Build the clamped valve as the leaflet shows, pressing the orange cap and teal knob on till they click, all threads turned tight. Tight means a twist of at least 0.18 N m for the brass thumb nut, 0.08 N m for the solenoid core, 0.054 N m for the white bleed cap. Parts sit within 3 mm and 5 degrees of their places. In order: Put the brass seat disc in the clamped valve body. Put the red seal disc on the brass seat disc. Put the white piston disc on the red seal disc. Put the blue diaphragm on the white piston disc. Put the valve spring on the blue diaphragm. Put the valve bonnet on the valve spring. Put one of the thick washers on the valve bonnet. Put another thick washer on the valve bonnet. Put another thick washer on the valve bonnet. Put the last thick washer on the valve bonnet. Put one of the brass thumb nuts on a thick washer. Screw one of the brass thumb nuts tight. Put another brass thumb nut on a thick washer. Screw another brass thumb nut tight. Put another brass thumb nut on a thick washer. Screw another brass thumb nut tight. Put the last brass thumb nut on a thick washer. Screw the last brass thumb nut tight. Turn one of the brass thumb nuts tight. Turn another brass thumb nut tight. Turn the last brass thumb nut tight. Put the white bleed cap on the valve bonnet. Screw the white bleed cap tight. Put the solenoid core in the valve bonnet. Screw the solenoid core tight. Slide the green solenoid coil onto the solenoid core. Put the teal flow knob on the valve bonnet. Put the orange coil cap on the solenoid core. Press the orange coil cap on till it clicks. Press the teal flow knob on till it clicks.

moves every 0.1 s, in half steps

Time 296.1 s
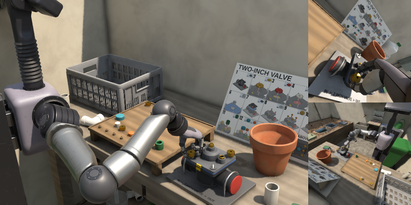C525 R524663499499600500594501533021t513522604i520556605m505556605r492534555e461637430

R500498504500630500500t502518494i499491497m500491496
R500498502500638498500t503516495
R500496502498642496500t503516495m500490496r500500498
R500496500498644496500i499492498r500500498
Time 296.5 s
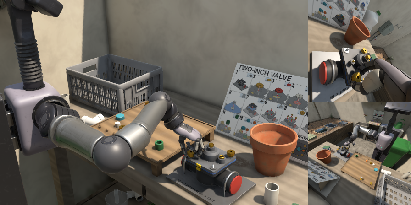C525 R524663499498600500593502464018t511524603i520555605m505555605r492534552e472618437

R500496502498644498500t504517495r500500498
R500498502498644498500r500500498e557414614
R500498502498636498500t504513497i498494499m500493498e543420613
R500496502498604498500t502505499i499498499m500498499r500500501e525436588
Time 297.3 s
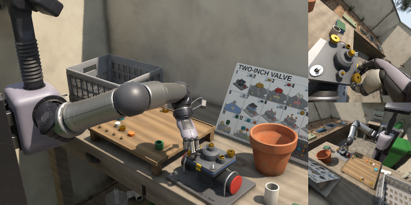C525 R524663499500600500522500403023t510521604i521556605m506558605r492534551e482596461

R498498502500454500500
R498500502500452500500t501499500i500501500r500500501
R498498502500446500500i500502500m500501500r500500503
R498498500500422500500t501498500r500500503e472532434
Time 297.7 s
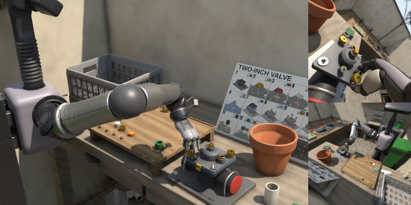C525 R524663499500600500546500411025t511521604i521558605m506558605r492534552e479596457

R498498500500396500500t501499501r500500503
R496500502500374500500t501499501i499501501e451618381
R496498504502362500500e443672380
R498498504500360498500
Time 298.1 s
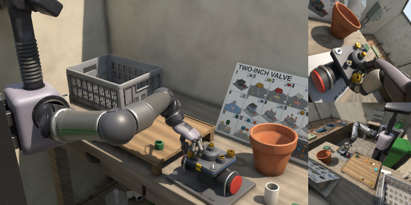C525 R524663499498600501588502453027t512519605i520560605m506559605r492534555e473610441

R500496498500360496500e426688425
R500498498500360496500
R498498498500366496500t500505500i500495500m500497501
R500500498500402496500t500506500i500494500m500501501e459564484
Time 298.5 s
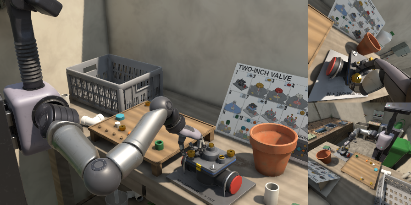C525 R524663499498600500597502525026t512520605i520559606m505558605r492534555e463636431

R502498500500450496500i500494500m500501500
R500500500498518498500t501505499i500498499m500498499
R500500502498572500500t501512496i499495498m500494498r500500498
R500500502498612500500t501519493i499492497m499490497
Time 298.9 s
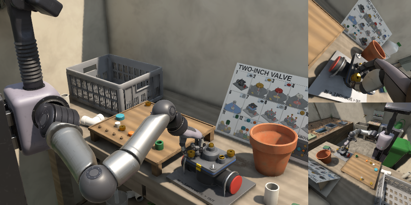C525 R524663499499600500594501533020t513524605i520556605m506557605r492534555e461637430

R502498502500632500500i499491497r500500497
R502498502500640498500t504518494i499490497m499490497
R502498500500638496500t507518494r500500498
R498500500500478500500t509518494i498492498m500489496r500500498
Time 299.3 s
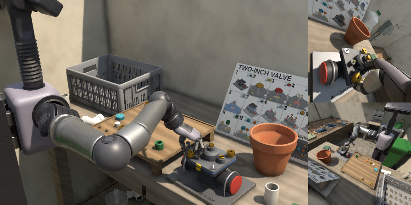C525 R524663499498600501593502464017t506525603i521553605m505556605r492534552e471618437

R498498502500436500500t511518494m500491496r500500498
hold
Rt512518494i497491497r500500498
hold
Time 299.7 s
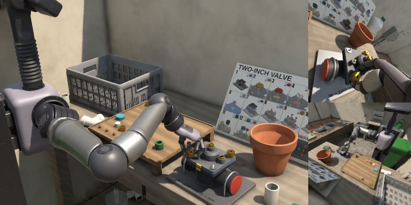C525 R524663498498600501599503487017t511525604i521555605m505554604r492534550e467626433

Rt504513496i498492497m500495498
R500496508t501504499i500498499m500499499r500500501
R502494508500492500500t499499500i501501500m500501500
R501494510502466500500t500498500i501502500m500502500
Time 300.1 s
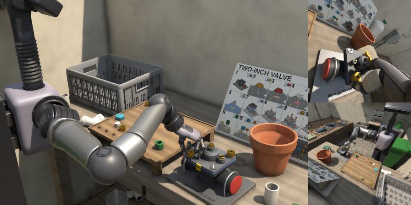C525 R524663499498600500600502492020t511523604i521556605m504556605r492534549e467627433

R502494508502438500500t500497500i500503500m500503500
R500496504502414500500i500503500
R500498500502410498500
R500498500502432498500m501502500
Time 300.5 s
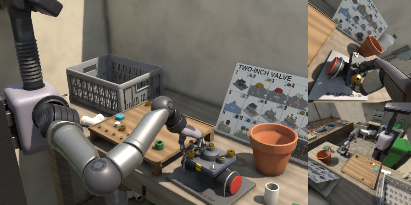C525 R524663500497600500596503529025t511521604i521559605m504558604r492534550e463635431

hold
Rm500499500
hold
hold
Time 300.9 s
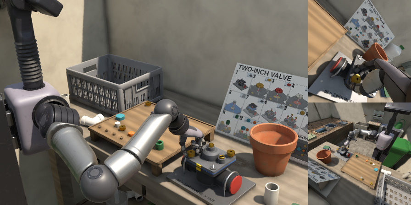C525 R524663500498600500589502545026t511520604i521560605m505558604r492534550e461638430

hold
hold
R500500500
R500500496
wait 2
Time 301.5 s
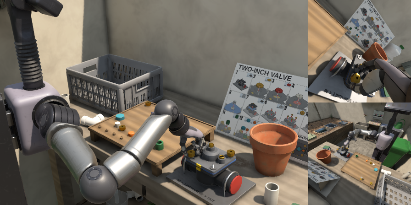C525 R524663499498600500589502545026t511520604i521560605m505558604r492534550e461639430

R498500500
hold
Rt501500500i500501500m500501500r500500502
Rt501499500i499500500r500500503
Rr500500504
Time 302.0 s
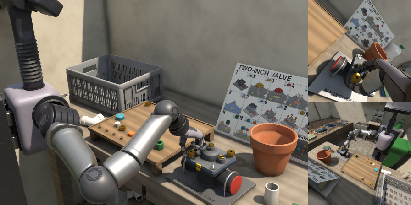C525 R524663499498600500589502545026t512520604i521560605m505558604r492534551e461639430

Rm501501500r500500503
Rm501501501r500500503
hold
hold
Rt501504500i500495500m500495500
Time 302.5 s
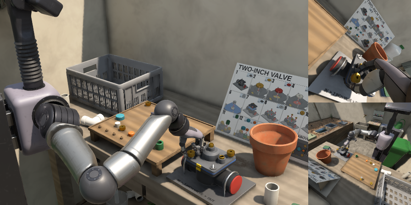C525 R524663499498600500589502545027t512519604i520559605m506559605r492534555e461639430

hold
Ri500495500m500495500
Rt500499500m500499500
Rt501511497i499494498m500494497r500500499
Rt502524491i498489496m499488494r500500497
Rt504533485i497484494m499484492
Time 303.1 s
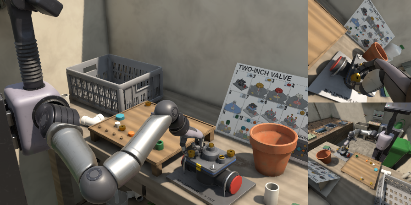C525 R524663499498600500589502545018t513524604i520554605m505554604r492534554e461639430

Rt504531486m499485493
R500498502500504500500t504531486i497484494m499484493r500500498
R500498502500514500500r500500498
R500498502498524500500r500500498
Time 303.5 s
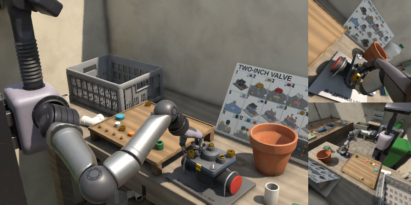C525 R524663499498600500591502542017t512524604i520554605m504554605r492534551e461639430

R500498500498532500500t504531486r500500498
R500498500498530500500
R500498500500526500500r500500498
R500498500500520500500
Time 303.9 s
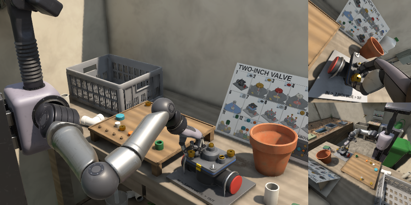C525 R524663499498600500596502528017t509524603i520553605m504554605r492534549e462636430

R500498500500516500500
R500498498500514500500t508531486r500501499
R500498498500512500500
R500498498500512500500
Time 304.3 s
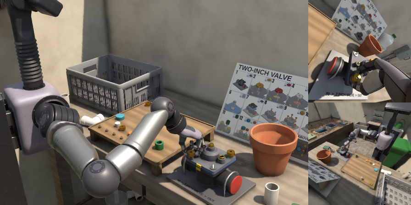C525 R524663499498600500598502521016t509524603i520553605m503554605r492535548e463635431

R500498500498512500500
R500498500498512500500r500501499
R500498500498512500500
R500498500500512500500
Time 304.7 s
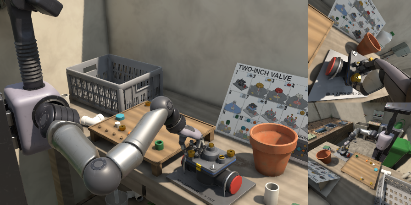C525 R524663499498600500599502516016t508524603i520553605m503554605r492536547e464634431

R500498500500514500500t510531485
R500498500500518500500
R500498498500524500500
R500498500498526500500
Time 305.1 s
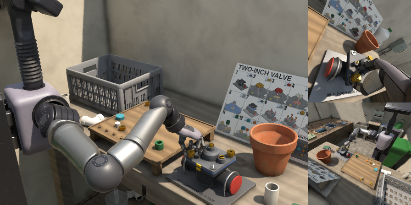C525 R524663499498600500600502507016t507525603i520553605m503554605r492536547e465632431

R500498498498524500500
R500498498498518500500t513531486
R500498498500516500500
R500498498500514500500
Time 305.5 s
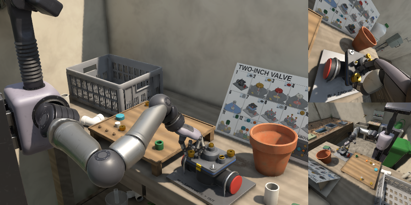C525 R524663499498600500600502498016t507525603i520553605m503554605r492536547e466629432

R498498500500500500500
Rt515531485i497485494
hold
hold
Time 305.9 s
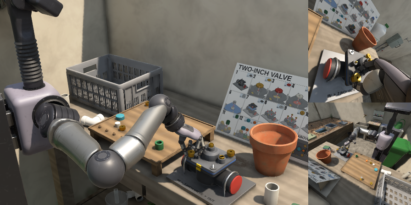C525 R524663499498600500600502499016t507525603i521553605m503554605r492536547e466629432

hold
Rt514529488i497486495m501486494
Rt507514496i498493498m501493498
Rt500499500i500501500m499500500
Rt500498500i500502500m499501500
Rt501497500i500503500m499503500
Rt501497500i500503500m500504500
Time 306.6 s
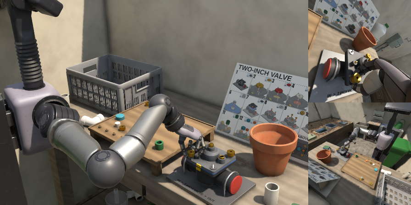C525 R524663499498600500600502499021t507522603i521556605m503556605r492536547e466629432

Rt503494500i500506500m501506500r500499503
Rt503495501i499506500m501504500r500498505
R500500502t504497501i499503500r500498505
Ri499501500m501502500r500499505
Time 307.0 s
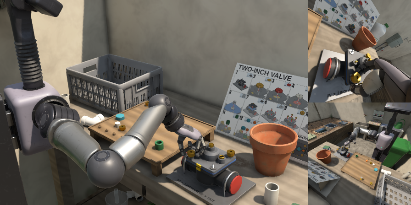C525 R524663499498600500600502499031t510517604i520562605m504560605r492534551e466629432

Rm501503500r500500504
R500494502t501500500m502503500
R500486504
R500472504m502504501
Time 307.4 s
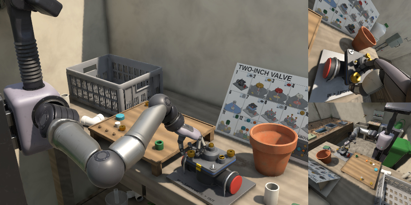C525 R524662499498600500600502498031t512517604i520561605m505560605r492534555e466629432

R500462504
R500448502m500501500
R498434502m499499500
R496410504
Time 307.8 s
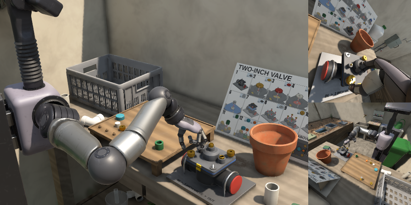C525 R524656499498600500600502499033t512517604i520561605m506563605r492534555e467626433

R491386510
R474388530500498500500m500499500e519438521
R450404559500496500500e522428529
R427438586e526426538
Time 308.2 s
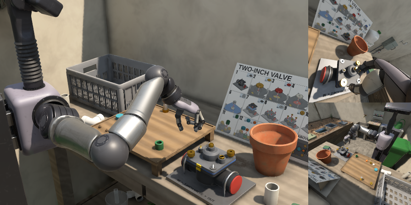C525 R521639502498600500600502499032t512517604i520561605m505562605r492534555e469618436

R412466603500494500500
R405486611500494500500
R401496612500494500500i500501500m500501500
R401498612500494500500
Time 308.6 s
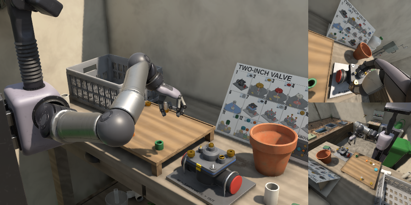C525 R507635518499600500600501502032t512517604i520562605m506562605r492534555e473605443

R401500612500494500500
R401500612500494500500
R401502612500494500500t501499500
R401500614500494500500
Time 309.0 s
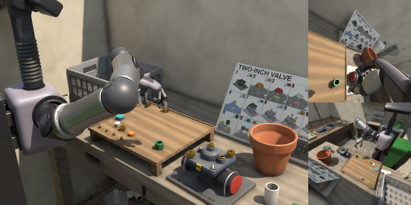C525 R492635535499600500600501505033t512517604i520562605m506563605r492534555e476590458

R401500612500494500500e500428628
R403500612500494500500
R403502610500494500500i500501500
R407508607500494500500
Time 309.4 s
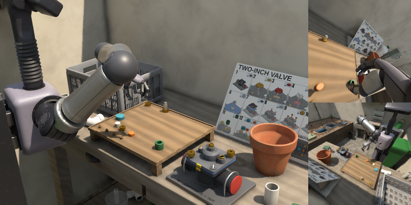C525 R477635552500600499600500508034t513516604i520563605m506563605r492534555e475579478

R412518601
R425540586502496500500
R442562567502496500500
R461578542
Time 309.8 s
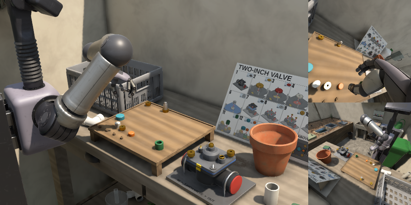C525 R465640566500600499599500510034t513516604i520563605m506563605r492534555e471574497

R479586523
R489584509
R494578504
R496570502
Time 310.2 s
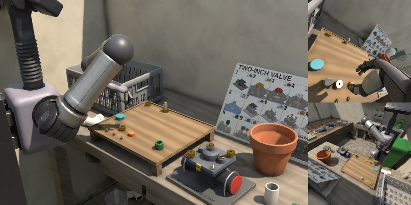C525 R462653569500600500599500511034t513516604i520563605m506563605r492534555e472577506

R498562500
R500552500
R500542500
R498534500
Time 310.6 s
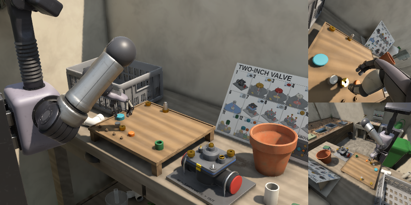C525 R462662569500600500599500511034t513516604i520563605m506563605r492534555e473580510

R498524500
R498516500
hold
hold
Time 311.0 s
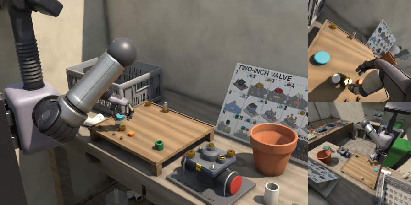C525 R462665569500600500599500511034t513516604i520563605m506563605r492534555e473581512

hold
hold
R498510500
R498522500
R496532498
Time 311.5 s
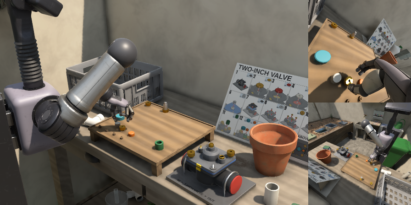C525 R462667569500600500599500511034t513516604i520563605m506563605r492534555e473582513

R496534498
R496534498
R496530500
R498526500
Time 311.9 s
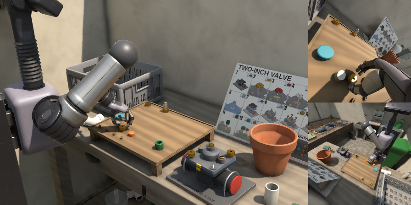C525 R462672569500600500599500511034t513516604i520563605m506563605r492534555e474584516

R498522500
R500516500
R500510502
R500506502
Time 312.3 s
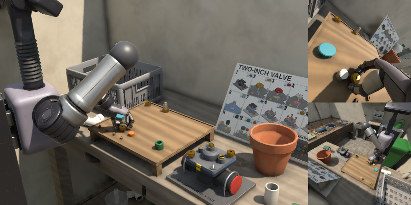C525 R462675569500600500599500511034t513516604i520563605m506563605r492534555e474585518

hold
hold
R498500500
Rt500504500i500496500m500495500
hold
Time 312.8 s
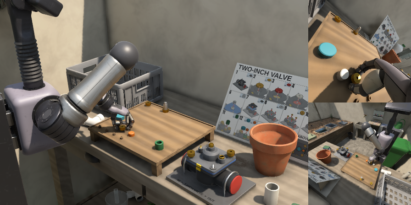C525 R462675569500600500599500511031t513518604i520561605m506560605r492534555e474586518

Rt500504500i500496500m500495500
Rt500504500i500496500m500495500
Ri500496500m500495500
Rt500503500i500496500m500494500
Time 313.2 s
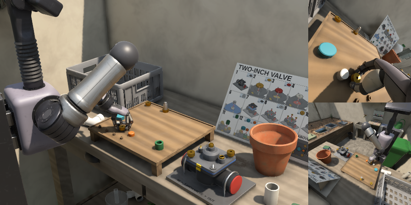C525 R462675569500600500599500511023t513521604i520557605m506556606r492534555e474586518

Rt499499500i500496500m500500499
Ri500496500
Ri500496500m500501499
Rt500504500i500500499m500497500
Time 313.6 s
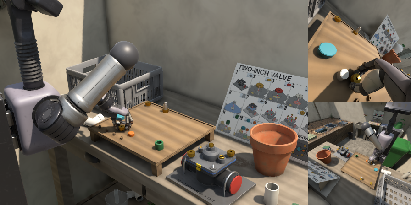C525 R462675569500600500599500511022t512519605i520553605m506555605r492534555e474586518

Rt501510498i500499499m500495499r500500499
Rt501509498r500500497
Ri499498500
Rt501508498i499496499m499495498
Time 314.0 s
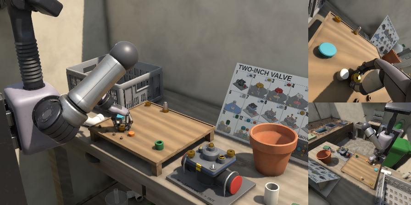C525 R462675569500600500599500511020t513522604i520554605m506555605r492534553e474586518

Rt501509498r500500498
Rr500500498
Rm500495498r500500498
Rr500500498
hold
Rr500500498
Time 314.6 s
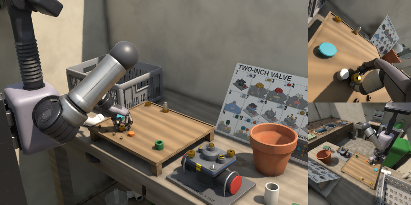C525 R462675569500600500599500511020t513522604i520554605m505554605r492534550e474586518

hold
R498496500
R498490500r500501499
R498482500
R500476500
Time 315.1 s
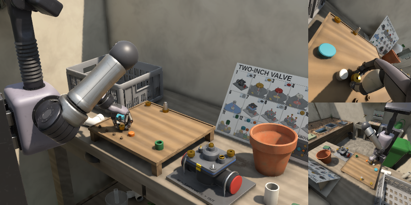C525 R462674569500600500599500511020t513522604i520554605m505554605r492535548e474585517

R500466500
R498458500t500509498r499501499
R498444500
R498426500
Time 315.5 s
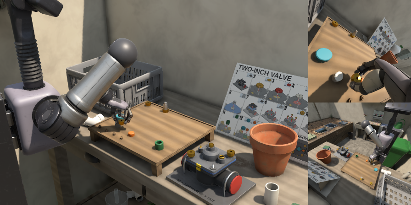C525 R462667569500600500599500511020t513522604i520554605m505554605r491536547e473582514

R502406498
R508386494
R527386480498498500500
R555402459t501511497i499495499m500494498
